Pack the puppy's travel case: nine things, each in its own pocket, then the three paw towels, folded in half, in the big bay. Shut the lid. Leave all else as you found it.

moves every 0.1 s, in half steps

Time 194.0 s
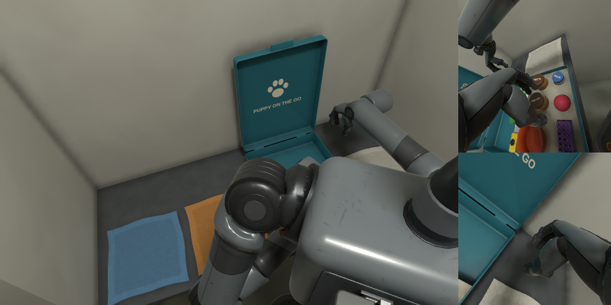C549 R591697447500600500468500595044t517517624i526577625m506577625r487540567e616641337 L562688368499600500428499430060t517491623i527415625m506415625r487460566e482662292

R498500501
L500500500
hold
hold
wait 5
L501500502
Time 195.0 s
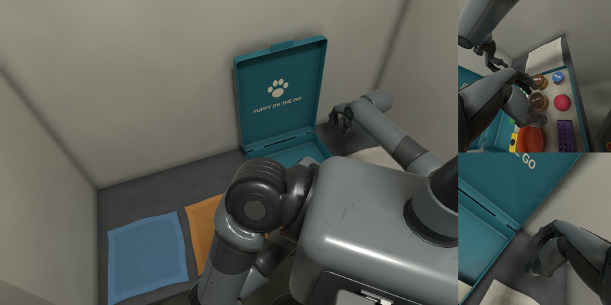C549 R591697447500600500468500595044t517517624i526577625m506577625r487540567e616641337 L562688368499600500428499430060t517491623i527415625m506415625r487460566e482662292

L510498507498496499500e495508524
L521498515496490499500e490514553
L526496524496486499500e487516578
L527494535496480499500e488514597
L526492545498476499500e491510608
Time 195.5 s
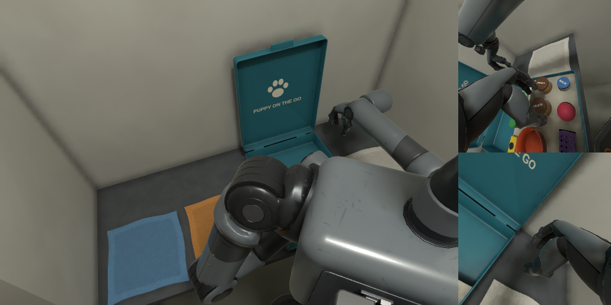C549 R591697447500600500468500595044t517517624i526577625m506577625r487540567e616641337 L567687373500600497436497423060t517491623i527415625m506415625r487460566e480665308

L524490551502474501500e493502608
L518486551504474499500e495494601
L512486545504476499500e497490580
L505488533504482499500e499490554
L501492517e499494525
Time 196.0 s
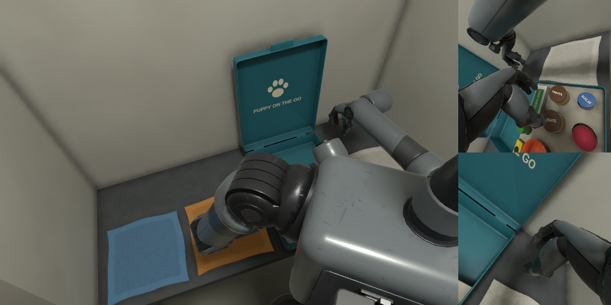C549 R591697447500600500468500595044t517517624i526577625m506577625r487540567e616641337 L571684385500600499454499411060t517491623i527415625m506415625r487460566e479664332

Le500498506
L500500500
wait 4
L500500500
hold
hold
R502500501
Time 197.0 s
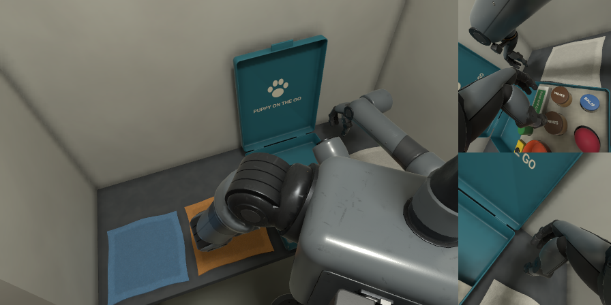C549 R591697447500600500468500595044t517517624i526577625m506577625r487540567e616641337 L571684386500600500455500411060t517491623i527415625m506415625r487460566e479663333

R506500500 L504500501 B499500502
R508500500500502500500 L506500502 B499500505
R508500500 L506500502 B498500508
R512500502500502500500 L508500502500502500500 B498500511
R516500503500502500500 L511500503 B497500514
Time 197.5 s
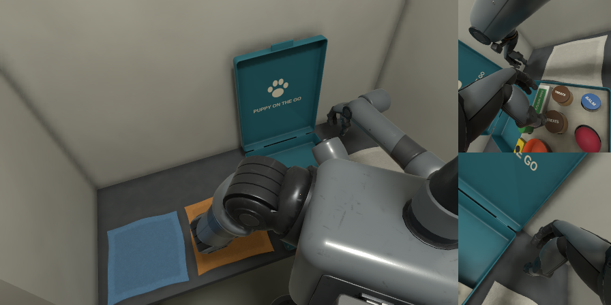C549 R589697447500600500467500594044t517517624i526577625m506577625r487540567e615641337 L569684386500600500456500410060t517491623i527415625m506415625r487460566e479664332

R522500502500504500500 L515498505500504500500 B497500516
R529500500500504500500 L519500506500506500500 B496500517
R535500500500506500500 L524500505500506500500 B496500519
R540500499500506500500 L528500504501506498500 B495500520
R544500499500506500500 L530500505501506498500 B495500521
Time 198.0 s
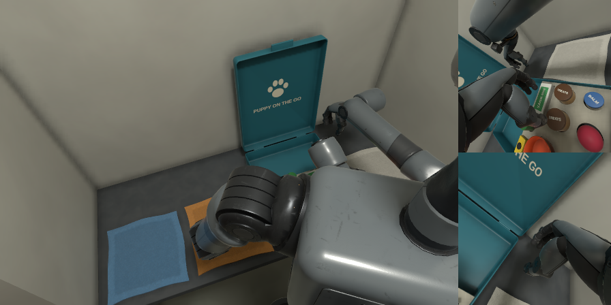C549 R586697448500600500465500594044t517517624i526577625m506577625r487540567e614641339 L567684387500600500458500409060t517491623i527415625m506415625r487460566e479665328

R549500498500508500500 L532500505500508500500 B495500522
R552500499500508500500 L532500503500508500500 B495500523
R550500500500508500500 L534500506500508500500 B495500523
R552500499500510500500 L536500506500508500500 B495500523
R554500500500510500500 L536500505500508500500 B495500523
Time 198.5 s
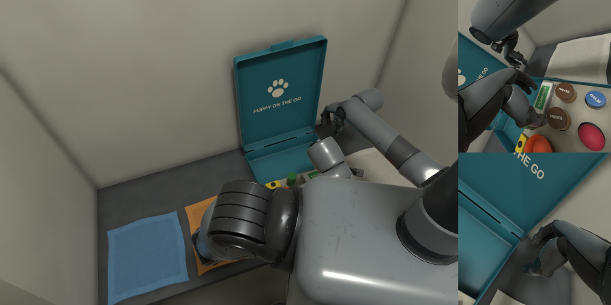C549 R584697448500600500465500593044t517517624i526577625m506577625r487540567e614644339 L566684387500600500459500409060t517491623i527415625m506415625r487460566e480665325

R555500498500508500500 L537498503501510498500 B495500522
R553500497500508500500 L536500505501510498500 B495500521
R553500497500508500500 L534500504500508500500 B495500520
R551500498500508500500 L532500503500508500500 B496500519
R549502498498508499500 L530500503500508500500 B496500517
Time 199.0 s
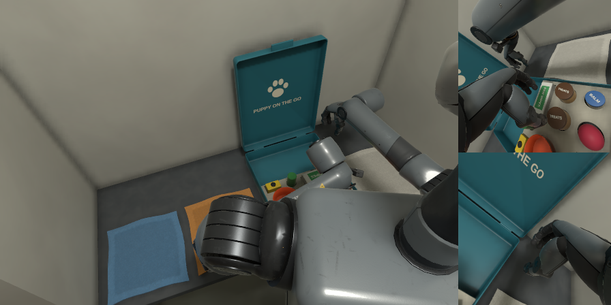C549 R585697448500600500465500593044t517517624i526577625m506577625r487540567e615646339 L566684387500600500458500409060t517491623i527415625m506415625r487460566e481666322

R544500499498508499500 L530500503500506500500 B497500514
R540500497501506498500 L527500502500506500500 B497500512
R537500496500506500500 L525498501500506500500 B498500510
R531500495500504500500 L521500500500506500500 B498500508
R524500497500504500500 L517500499 B499500505
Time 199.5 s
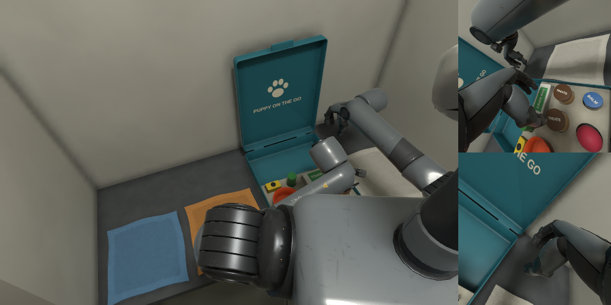C549 R588697448500600500466500594044t517517624i526577625m506577625r487540567e617647339 L568684387499600500457500410060t517491623i527415625m506415625r487460566e483665321

R520502497 L513500500501502498500
R515500498500502500500 L511500499501502498500
R511500497500502500500 L508500500500502500500
R509500498 L504500499
hold
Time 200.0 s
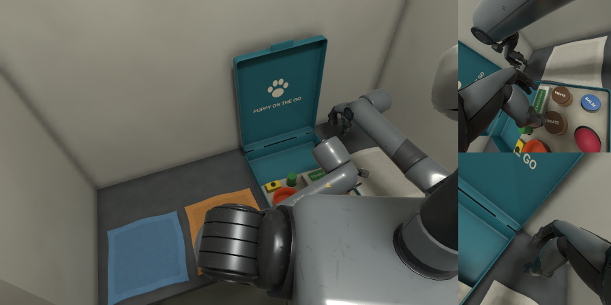C549 R591697447500600500467500595044t517517624i526577625m506577625r487540567e619648338 L570684386500600500456500410060t517491623i527415625m506415625r487460566e485665322

hold
hold
hold
R500498500e502506501 L500498500e501506502
Re504516501 Le505514506
Re506524502 Le505524510
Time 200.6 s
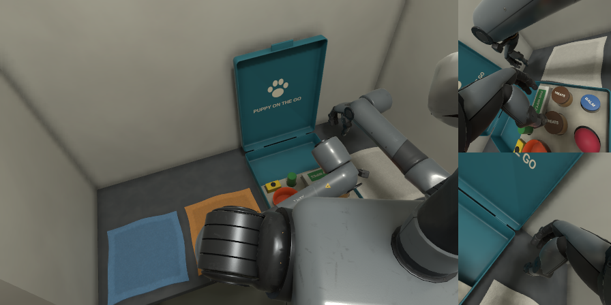C549 R591697447500600500467500595044t517517624i526577625m506577625r487540567e619650338 L570684386500600500456500410060t517491623i527415625m506415625r487460566e485667322

Re506528502 Le507528511
Re505530504 Le509530513
Re505530504 Le511530514
R500500500e503526503 Le509528511
Re503520503 L500500500e508522509
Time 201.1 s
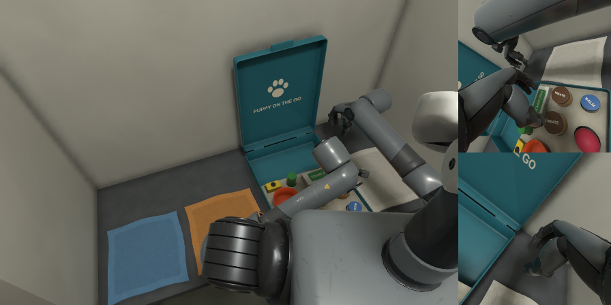C549 R591697447500600500468500595044t517517624i526577625m506577625r487540567e620658338 L570684386500600500456500410060t517491623i527415625m506415625r487460566e487675325

R500502500 Le505514506
hold
hold
hold
hold
R508502494t500497500i500503500m500503500
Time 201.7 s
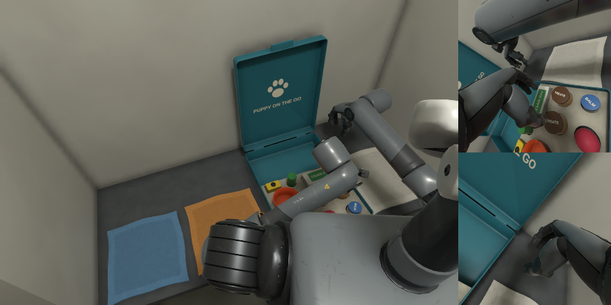C549 R591697447500600500467500595044t517517624i526577625m506577625r487540567e621659339 L570684386500600500456500410060t517491623i527415625m506415625r487460566e488677326

R518502489t500492500i501508500m500508500
R530502482501500498500
R541502475501502496500 L502500499
R553506468
R559506463502502499500
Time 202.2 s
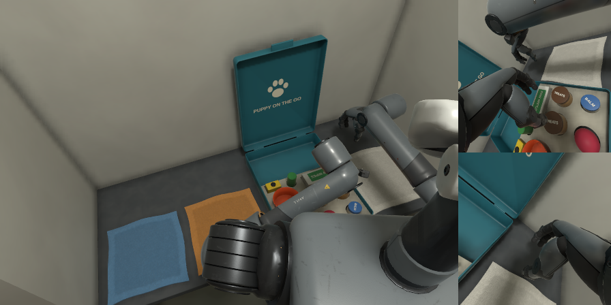C549 R602698441502600501469500595059t517509624i527585625m506585624r487540567e627663333 L570684386500600500456500410060t517491623i527415625m506415625r487460566e488677326

R565508459503502497500
R569508458
R569506458501500496500
R569506458501502496500
R569508458501502496500
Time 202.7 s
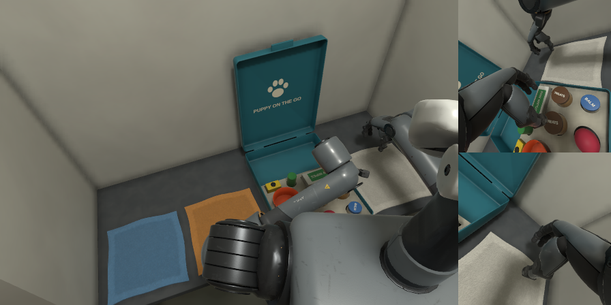C549 R621700429505600503470498595060t517509624i527585625m506585624r487540567e637668319 L570684386500600500456500410060t517491623i527415625m506415625r487460566e488677326

R569508458501502496500
R566506459501502496500
R561506462501502496500
R553506468
R543506473501500498500
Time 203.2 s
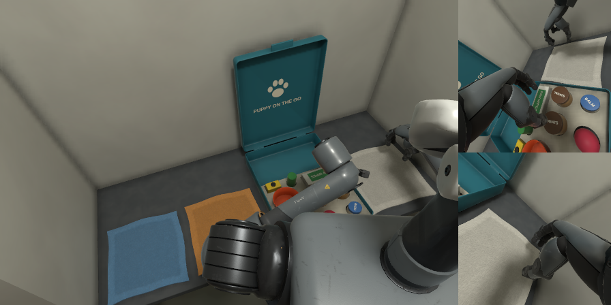C549 R638701419508600505471498596060t517509624i527585625m506585624r487540567e645669307 L571684386500600500456500410060t517491623i527415625m506415625r487460566e488677326

R531504480501500498500 L498500501
R523502486
hold
R502500499
hold
R502500499 L502500499
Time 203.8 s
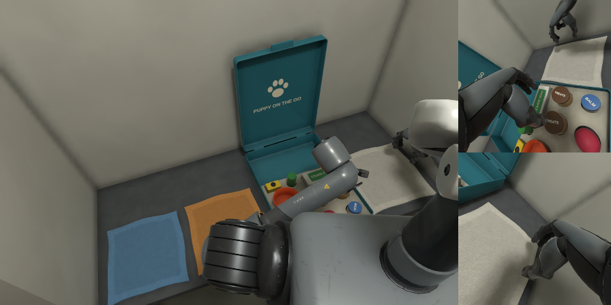C549 R642702417509599505471498596060t517509624i527585625m506585624r487540567e648669304 L570684386500600500456500410060t517491623i527415625m506415625r487460566e488677326

hold
L506500502500498500500
R502502501 L509502505500494500500
R502504501501502498500 L512504508501490498500
R504506499 L518504510501488498500
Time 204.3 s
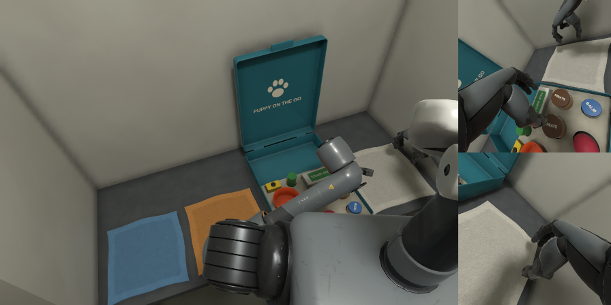C549 R643702417510599505472498596060t517509624i527585625m506585624r487540567e648669304 L572685387500600500459500409060t517491623i527415625m506415625r487460566e490677326

R505506497 L524506511501486498500
R509506498 L530506513501482498500e521492519
R509508498 L533506516501480496500e517484532
R509508498 L534508519499478496500e518482537
R509508498 L536508519499478496500e523480536
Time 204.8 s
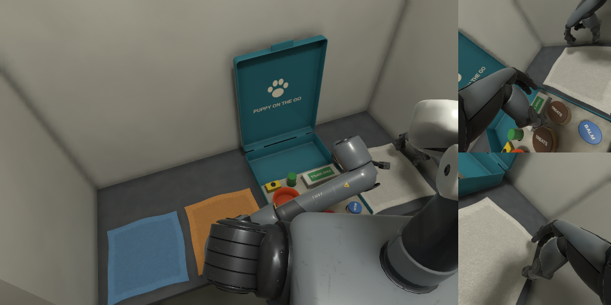C549 R645704416510599505472498596060t517509624i527585625m506585624r487540567e648669303 L581687392503600500478501402060t517491623i527415625m506415625r487460566e496674333

R509508498500502500500 L538506520501478496500e525478535
R509508497 L537506517501476496500e528476533
R509508497 L537508517501476496500e530476534
R509508498 L537510517501478496500e533478529
R509508498 L537514517501478496500e539482516
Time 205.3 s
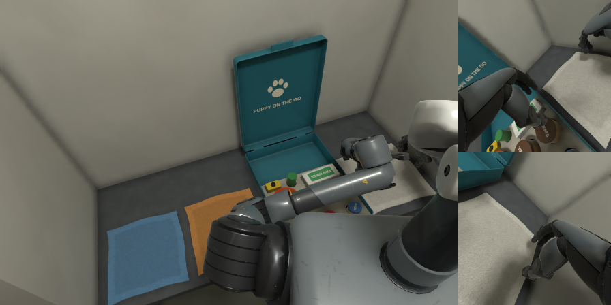C549 R647707416510599505473498596060t517509624i527585625m506585624r487540567e648669302 L591689397506600502500502400060t517491623i527415625m506415625r487460566e504668342

R509506498 L537520515499476496500e547488504
R509506498 L538524513501476496500
R507508498500502500500 L536528511501480496500
R507508498 L533528510501482496500e536486505
R506506500 L527524508501484496500e525478516
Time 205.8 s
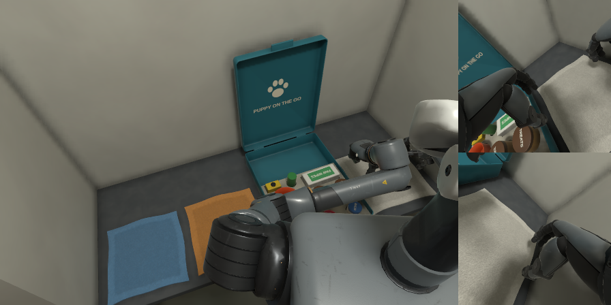C549 R650709415510599505474498596060t517509624i527585625m506585624r487540567e648669301 L601696401509600504520502402060t517491623i527415625m506415625r487460566e516664342

R504504499 L523518507501488498500e520478518
R502502499 L517514505501490498500e515482513
R502502499 L511510503501494498500e510488509
Le505492506
L500502500
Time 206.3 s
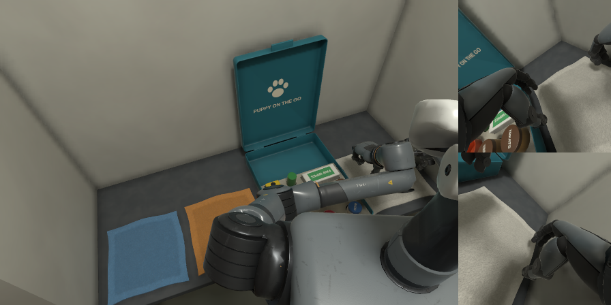C549 R650709415510599505474498596060t517509624i527585625m506585624r487540567e649669301 L605699402509599505526503404060t517491623i527415625m506415625r487460566e520660346

L500500500
L500500500500498500500
hold
hold
R500502500 L501504498
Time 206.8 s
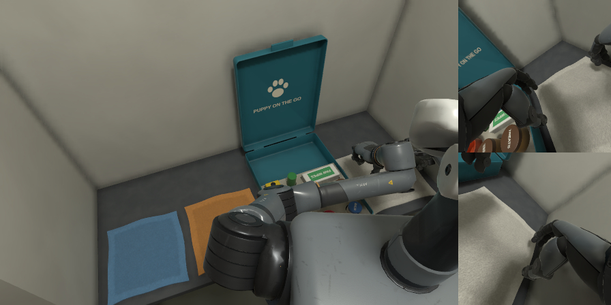C549 R650709415510599505474498596060t517509624i527585625m506585624r487540567e649669301 L605699402509599505527503404060t517491623i527415625m506415625r487460566e520660346

R500504500 L502508499e495494509
R498506499 L502514501e496492513
R500510500 L502518501e497492510
R500512500 L504522501e497490510
R500514500 L504528499498502499500e498486512
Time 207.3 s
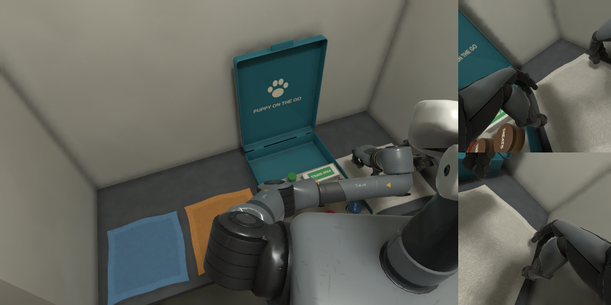C549 R650711415510599505474498596060t517509624i527585625m506585624r487540567e648669301 L605704402509599505527503404060t517491623i527415625m506415625r487460566e520658348

R500516500 L504530499e498486512
R500516500 L504530499e501486511
R500516500 L502530499e503494505
R501516498 L502530499e505494506
R499514498 L502530499e504490507
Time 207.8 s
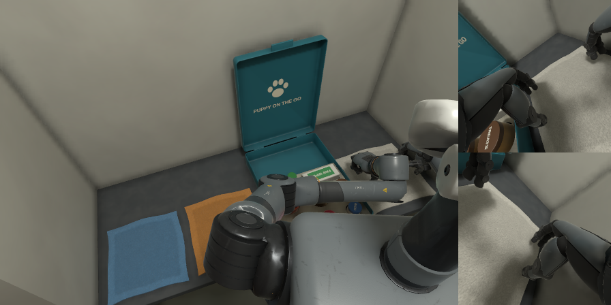C549 R650716415510599505474498596060t517509624i527585625m506585624r487540567e647670301 L606713402509599504526502404060t517491623i527415625m506415625r487460566e520655350

R498514499 L502528501e506494502
R500512500 L502524501e506496500
R500510500 L502520499e506496502
R498508499 L501514498e503494503
R498506499 L501510498e503494505
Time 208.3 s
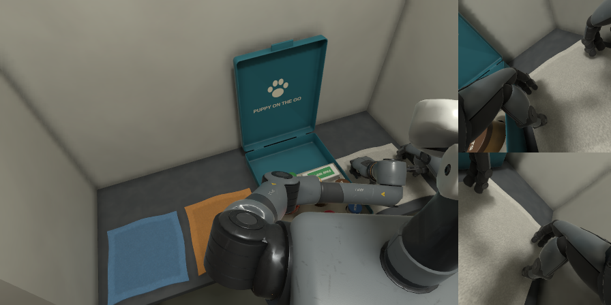C549 R650719415510599505474498596060t517509624i527585625m506585624r487540567e646670301 L607719402509599504526502404060t517491623i527415625m506415625r487460566e522653351

Le501496504
hold
L500500500
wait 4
L498500499
hold
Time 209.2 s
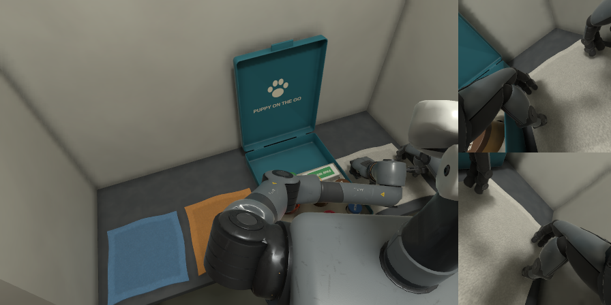C549 R650719415510599505474498596060t517509624i527585625m506585624r487540567e646671301 L607719402509599504526502404060t517491623i527415625m506415625r487460566e522653352

hold
hold
R500502500 L500502500
R500504500 L500504500
R500504500 L500504500
R500504500 L500504500
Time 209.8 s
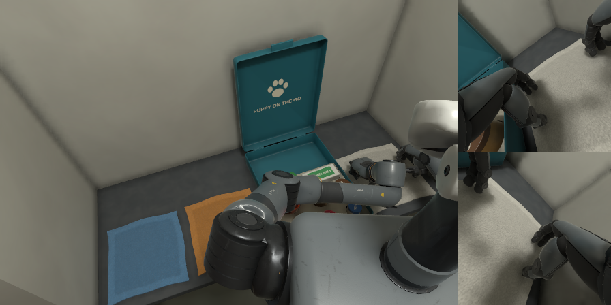C549 R650720415510599505474498596060t517509624i527585625m506585624r487540567e646671301 L606720402509599504527502404060t517491623i527415625m506415625r487460566e522653351

R500506500 L502506501
R500506500 L502506501
R502504501 L500506500
R502504501
R500506500 L500504500
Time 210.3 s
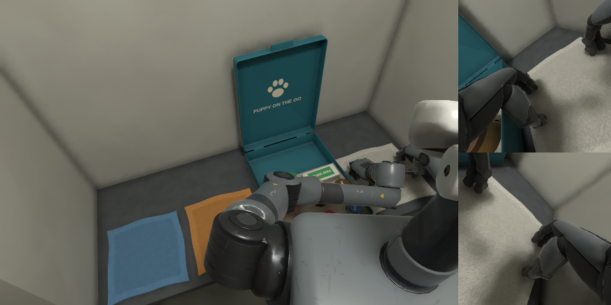C549 R650721415510599505474498596060t517509624i527585625m506585624r487540567e646671301 L607721402509599504526502404060t517491623i527415625m506415625r487460566e523653351

R500506500 L500506500
R500506500 L500506500
L502504501
L502506501
L502506501
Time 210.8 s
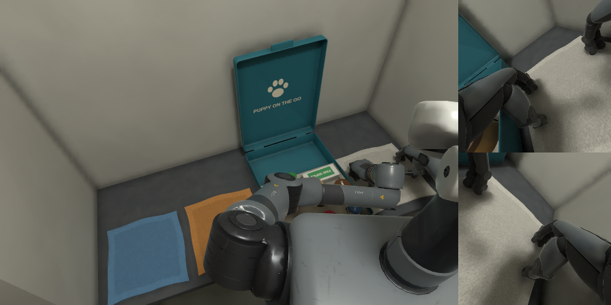C549 R650722415510599505474498596060t517509624i527585625m506585624r487540567e646671302 L607722402509599505527502404060t517491623i527415625m506415624r487460566e523653350

R502506501t500500499 L502506501
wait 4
R502508501t499501501
Lt500500501m500499501
hold
Ri500501500 L501508502
hold
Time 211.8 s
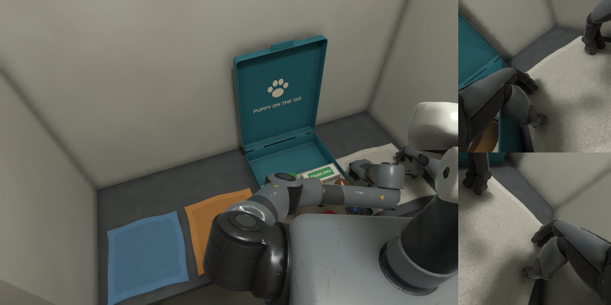C549 R650722415510599505474498596060t517508624i527585625m506585624r487540567e646671302 L607722402509599505527502404060t517491624i527415625m506415625r487460566e524654350

Rt500503500i500498500m500498500 L502506501t500501500i500501500m500501500
R502508501t501513499i500493500m500494499r500500498 Lt501491499i500506500m500505499r500500499
Rt501522497i499489499m500490498r500500497 Lt501481498i499510500m500510499r500500497
Rt502525497i499487499m500489498 L502508501t502473496i499513499m500514498
Rt502520497i499486499m500490499r500500497 Lt502475495i499513498m500515497r500500497
Rt501508499r500500497 L500506500t501486497m500512498r500500497
